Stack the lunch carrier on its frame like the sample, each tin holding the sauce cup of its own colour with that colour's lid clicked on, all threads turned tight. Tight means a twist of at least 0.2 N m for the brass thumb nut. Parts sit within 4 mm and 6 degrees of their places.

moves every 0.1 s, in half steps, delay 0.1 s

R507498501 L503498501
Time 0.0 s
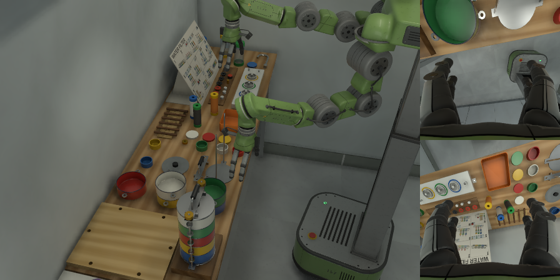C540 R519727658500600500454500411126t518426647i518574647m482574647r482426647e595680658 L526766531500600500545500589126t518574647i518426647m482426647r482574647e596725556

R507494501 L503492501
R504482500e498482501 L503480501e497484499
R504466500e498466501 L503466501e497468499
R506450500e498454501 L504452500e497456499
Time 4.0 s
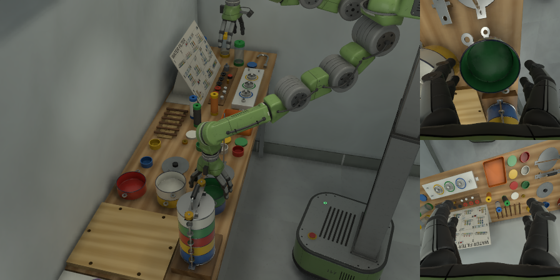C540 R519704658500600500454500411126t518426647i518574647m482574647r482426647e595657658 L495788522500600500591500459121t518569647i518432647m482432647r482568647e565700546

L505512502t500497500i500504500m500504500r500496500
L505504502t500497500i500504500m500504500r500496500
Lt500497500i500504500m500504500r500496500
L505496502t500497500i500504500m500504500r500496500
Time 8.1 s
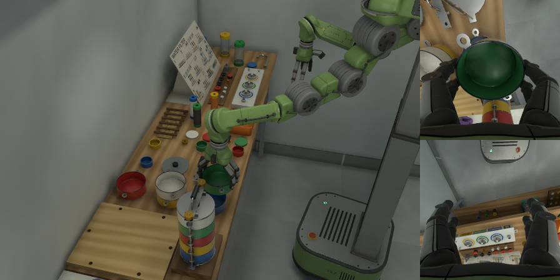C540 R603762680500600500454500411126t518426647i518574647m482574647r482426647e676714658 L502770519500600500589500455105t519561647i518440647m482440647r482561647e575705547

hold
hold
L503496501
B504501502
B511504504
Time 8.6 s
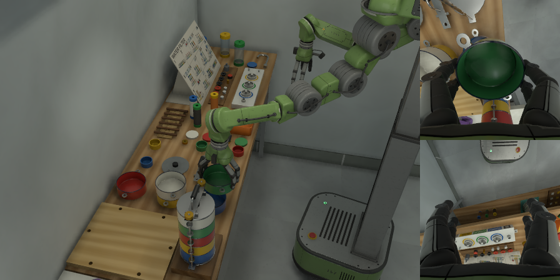C540 R603762680500600500454500411126t518426647i518574647m482574647r482426647e676714658 L503770518500600500589500455105t519561647i518440647m482440647r482561647e574705547

B519507507
B527510510
B534512512
B540514514
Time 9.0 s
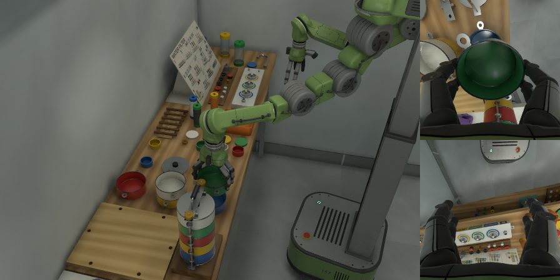C540 R590762679500600500457500410126t518426647i518574647m482574647r482426647e663714660 L494769515499600500591501457105t519561647i518440647m482440647r482561647e564705546

B546516517
B550517519
B552518519
B553519520
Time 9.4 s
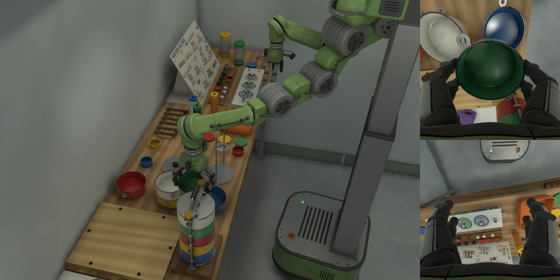C540 R563762678500600500462500408126t518426647i518574647m482574647r482426647e637714662 L476770509500600500593500462105t519561647i518440647m482440647r482561647e545705543

B555520521
B555520520
B553519519
B550518519
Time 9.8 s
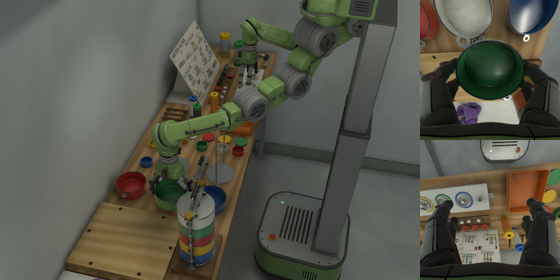C540 R533762673500600500468500405126t518426647i518574647m482574647r482426647e609714662 L457770499500600500595500468105t519561647i518440647m482440647r482561647e524705538

B546517518
L507494501500500500500 B542515515
B536512513
B529510511
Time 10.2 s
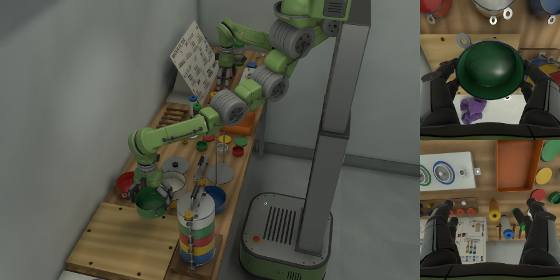C540 R510762669500600500472500404126t518426647i518574647m482574647r482426647e587713662 L443770491500600500596500473105t519561647i518440647m482440647r482561647e508705533

B522508509
B515505505
B507502502
hold
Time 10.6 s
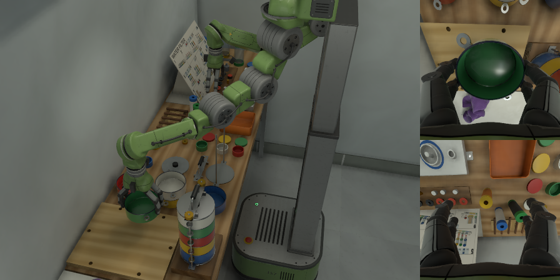C540 R502763667500600500474500403126t518426647i518574647m482574647r482426647e579713661 L437770488500600500597500475105t519561647i518440647m482440647r482561647e502705531

hold
L515518500
L523548499
L529576497
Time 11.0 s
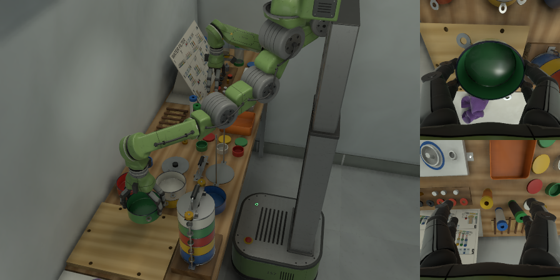C540 R503762667500600500474500403126t518426647i518574647m482574647r482426647e578714661 L441775488500600500597500475105t519561647i518440647m482440647r482561647e504708531

L533586495
L529578497
L519558499
L509538501
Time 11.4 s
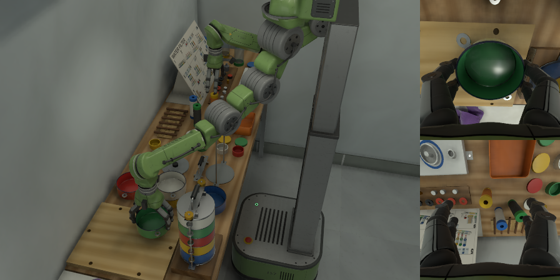C540 R502762667500600500474500403126t518426647i518574647m482574647r482426647e578714661 L445792487500600501597500475105t519561647i518440647m482440647r482561647e507714531

L505524502498502501500
L503510503
hold
hold
